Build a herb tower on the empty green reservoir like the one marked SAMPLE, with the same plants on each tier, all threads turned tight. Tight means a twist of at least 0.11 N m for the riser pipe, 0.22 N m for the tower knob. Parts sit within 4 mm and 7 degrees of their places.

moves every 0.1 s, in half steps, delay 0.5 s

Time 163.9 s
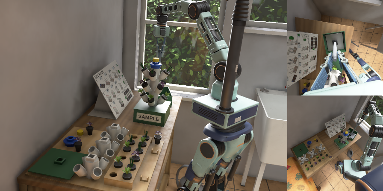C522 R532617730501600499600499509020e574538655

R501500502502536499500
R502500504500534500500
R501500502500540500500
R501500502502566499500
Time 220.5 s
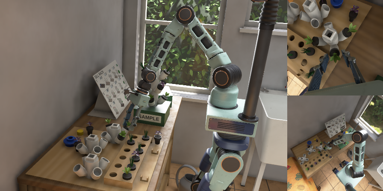C522 R488684596468592479446500584053e554545628

R505478422497484503500
R501492406497484503500
R499500399496482506500
R497502395496482506500
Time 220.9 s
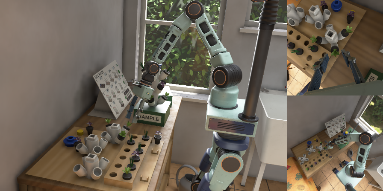C522 R493672599468592479445500584053e567538631

R497502395495482504500
R496502396495482504500
R497504399493482505500
R498504397493482505500
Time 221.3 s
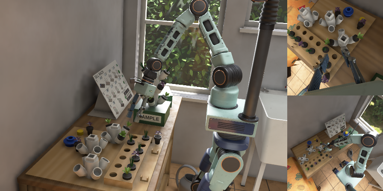C522 R494666584468591475437500578053e568535626

R498504397495482504500
R499504394495480504500
R499504399495480504500
R501508398493480505500
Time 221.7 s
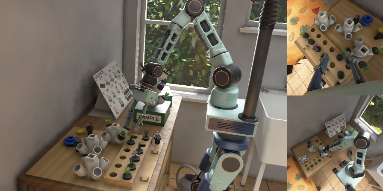C522 R494667561469589467427499568053e559535616

R503514398493480505500
R508520402492480503500
R512526426492482503500
R515530452495484504500
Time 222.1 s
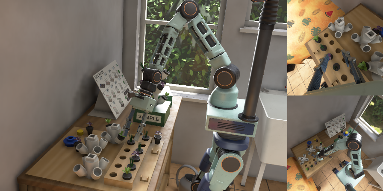C522 R493668538471587460418500557053e550538605

R511518477
R504506492498498501500
R501500502
hold
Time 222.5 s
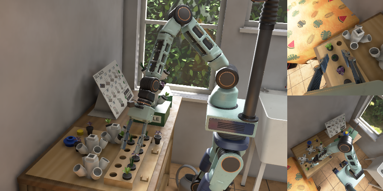C522 R494671516476584452410500544053e541543596

hold
hold
R494520487
R488540477
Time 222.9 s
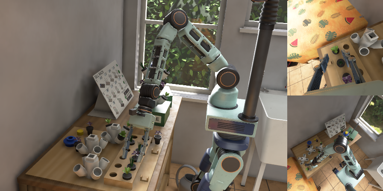C522 R496675509478583448407499538053e537547592

R485550469
R485550469
R489538474
R493528481
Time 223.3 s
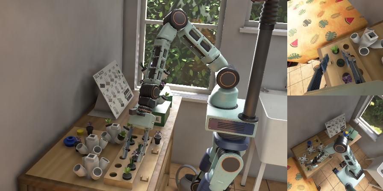C522 R496675509478582448407500538053e537547593

R497512492
R499504498
hold
R500500500
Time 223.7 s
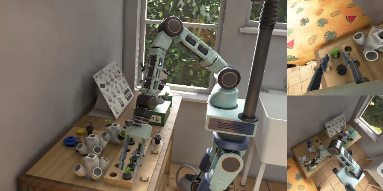C522 R493684503479582447407500538053e531555584

R500500500500500500484
hold
hold
hold
R500500500500500500497
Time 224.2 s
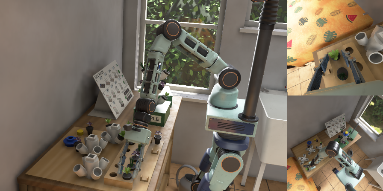C522 R492688501478582448407500538053e529557580

hold
hold
R500472500500498500496
R499444503502500499508
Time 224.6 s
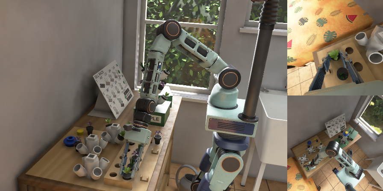C522 R492688501478582448407500538038e529557580

R492430513504506501500
R484434527508510499500
R471450546515518499500
R461466564518524498500
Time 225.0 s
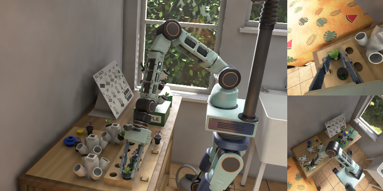C522 R492688501479582448407500538037e529557580

R455478573522526497500
R450484581523524494500e519482493
R447486586522522490500
R446490589519520489500
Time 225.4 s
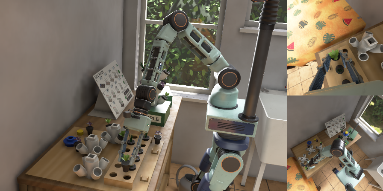C522 R490675504476584451409498541038e536548584

R448492588516516486500
R449494585514512485500
R447498586509508484500
R446500589509506482500
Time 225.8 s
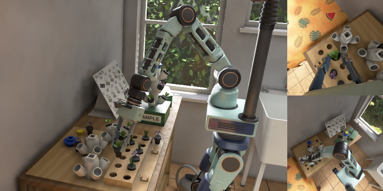C522 R481669519472591470418493556038e543541582

R449502590505502479500
R448504588505502479500
R449512585503502478500
R452520580503502478500
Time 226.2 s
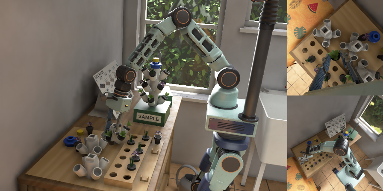C522 R468667541480597485425495566038e540544588

R462530562502504480500
R476536540499504485500
R489524518499502492500
R498508505499502498500
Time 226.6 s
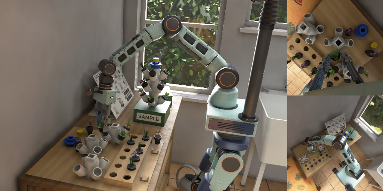C522 R458667558494599489426503567038e532554597

hold
hold
hold
hold
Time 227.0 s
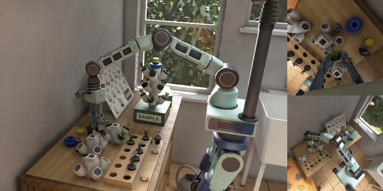C522 R450674572510599489429515569038e523571600

R506512506
R515524512498502501500
R520532514
R519530512
R514526510
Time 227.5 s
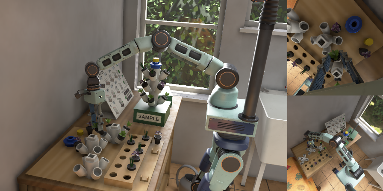C522 R450674572510599489429515569038e522573600

R509518507
R506508504
R502502499500500500516
hold
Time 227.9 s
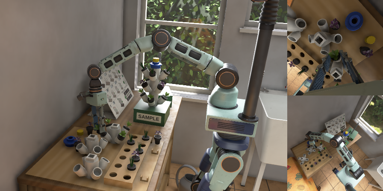C522 R452677574510599488430515570038e523572603

hold
hold
hold
hold
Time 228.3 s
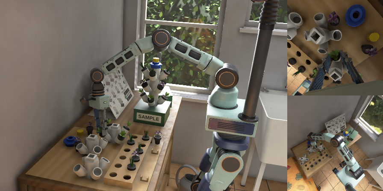C522 R455682576510599488430516570038e523572604

R498474505
R497446510500498500500
R506430517497494503500
R517428524492488507500
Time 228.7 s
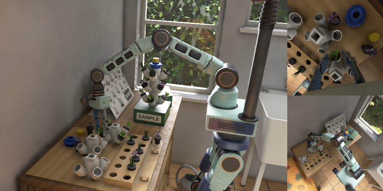C522 R455682576510599488430516570054e523572604

R531430534488480508500
R543436540485476512500e561444566
R550442540481474513500e568450574
R550446542481472513500
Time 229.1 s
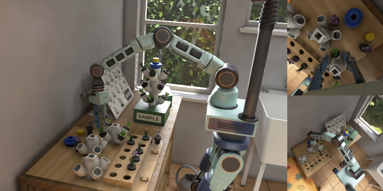C522 R455677577510599488430516569054e524569604

R551448544481470511500
R548454541478472510500
R541474539477474512500
R532500531476476515500
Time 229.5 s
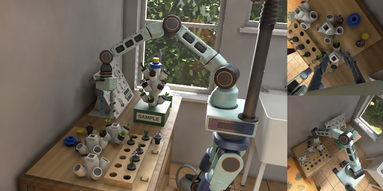C522 R462660584504598479419515556054e535557615

R515534520475482519500
R500562511476488521500
R489572504479494518500
R485562501486500513500
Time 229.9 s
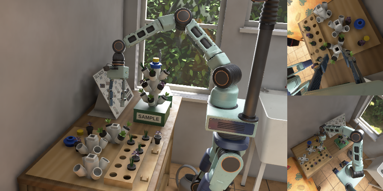C522 R473650593500594465407513535054e550549629

R491536499493502509500
hold
hold
hold
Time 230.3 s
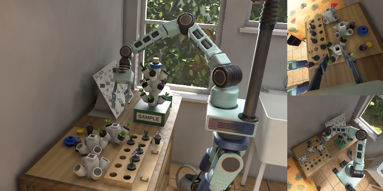C522 R476659597492585448402504522054e558556644

hold
R498518488
R494534477
R494542470
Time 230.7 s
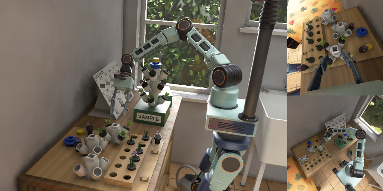C522 R474665597488582444402500522054e558565651

R493542475
R495534479
R497522484
R499510492
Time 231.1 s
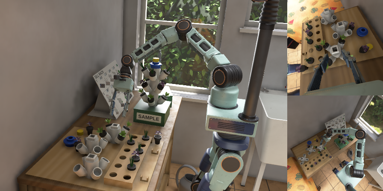C522 R474667596488582444402500522054e557565650

hold
hold
R500500500500500500460
R500500500500498500460
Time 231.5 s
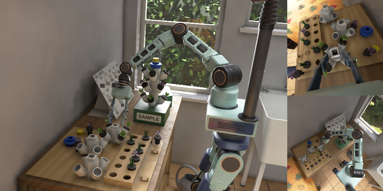C522 R472676590488582444402500522054e552570649

R500500500500498500460
R500500500500500500460
R500500500500500500464
hold
hold
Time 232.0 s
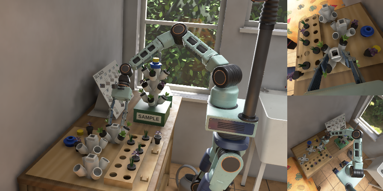C522 R472677589488582444402500522054e551570649

hold
R500472500
R501440502500502500500
R499420511500508500500
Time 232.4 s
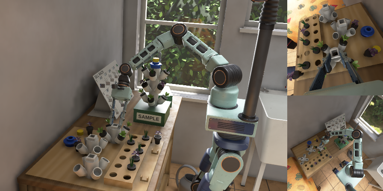C522 R472677589488582444402500521035e551570649

R498412520500514500500
R498408530500520500500
R497406539500524500500
R497406546500530500500
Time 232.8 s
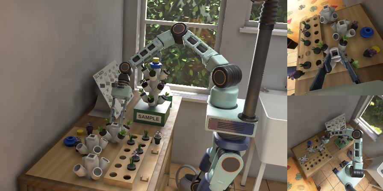C522 R472673589488582444402500521035e551569649

R498406549498534501500
R499406551498534501500
R500408555500534500500
R501410557500534500500
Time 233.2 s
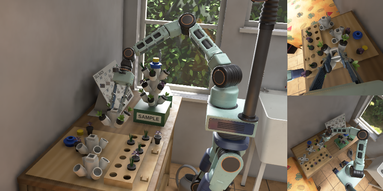C522 R472656593483583446405500531035e560557646

R504410560500536500500
R509414563500536500500
R512414566500536500500
R516416571498538501500
